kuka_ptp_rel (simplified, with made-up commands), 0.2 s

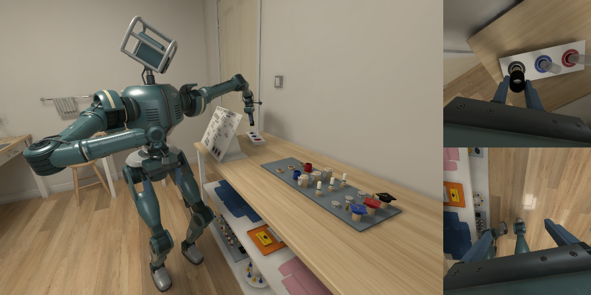R joints 70 48 -75 121 -101 97 -110, 379 -173 108, 0 0 -100, 0 -100 0, 110. L joints 138 68 83 59 -118 -69 -98, 9 787 122, 13 6 -99, 44 -90 1, 31. Torso joints 360. Base. Camera 986 -440 484, -69 63 -34, 69 73 -5

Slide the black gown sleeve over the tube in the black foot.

L: PTP_REL {A1 -2.78, A2 0.37, A3 2.99, A4 -2.00, A5 -3.15, A6 0.36, A7 3.18}
L: GRIP(30.5)
